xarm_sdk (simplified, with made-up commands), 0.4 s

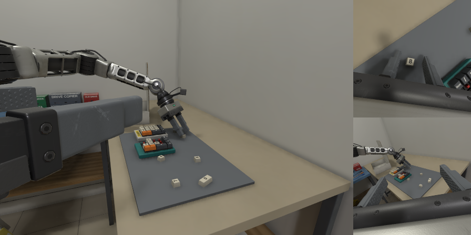R 374 -127 265, 45 89 -7, 89 -45 0, 110. L 553 402 38, 50 -32 -81, -54 -84 0, 45. Camera 449 -286 299, 10 95 -28, 99 -10 2
right.set_servo_cartesian([374.0, -127.0, 265.0, 180.0, -86.0, 63.5])
right.set_gripper_position(850)
left.set_servo_cartesian([552.7, 402.4, 37.8, -179.8, -36.3, -32.7])
left.set_gripper_position(347)

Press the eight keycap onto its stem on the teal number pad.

right.set_servo_cartesian([373.9, -126.9, 265.1, 179.9, -86.0, 63.6])
left.set_servo_cartesian([552.9, 403.6, 32.0, -180.0, -36.4, -32.1])
